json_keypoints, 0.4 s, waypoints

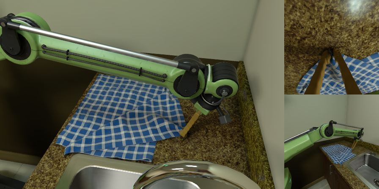R 976 197 928, -32 11 -94, -32 -95 0, 7. Camera 1025 -463 1555, -24 77 -59, 95 30 0
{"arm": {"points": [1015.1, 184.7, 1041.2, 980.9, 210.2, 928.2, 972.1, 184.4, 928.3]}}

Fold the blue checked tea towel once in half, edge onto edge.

{"arm": {"points": [990.9, 195.2, 1071.9, 964.5, 219.3, 956.7, 955.9, 195.6, 956.5]}}
